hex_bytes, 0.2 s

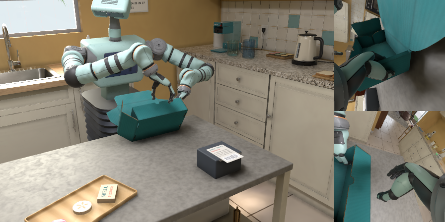R -32 394 1229, -12 99 10, 97 14 -18, 53, tips 13 6 105, 18 72 105, 3 73 105. L 44 539 1385, 22 91 -34, 85 -1 53, 3, tips 13 -39 103, 20 -54 105, 4 -55 102. Base. Camera 605, -1 34 94, 100 3 0

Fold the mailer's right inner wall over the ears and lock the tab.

8168F686181086186F56D80080080080080080080080080083A7F17FA808AA27FCFFF800800800800800800800800800800800800
